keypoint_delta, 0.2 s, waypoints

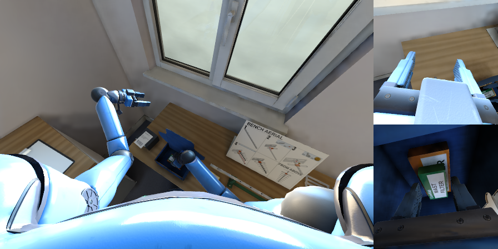R -74 824 259, -36 91 22, -52 0 -85, 56. L -251 541 535, 69 57 45, 55 0 -84, 74. Base. Camera 874, 0 83 55, 100 0 0

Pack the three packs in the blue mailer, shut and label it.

R500488500 L500500500 B500500500
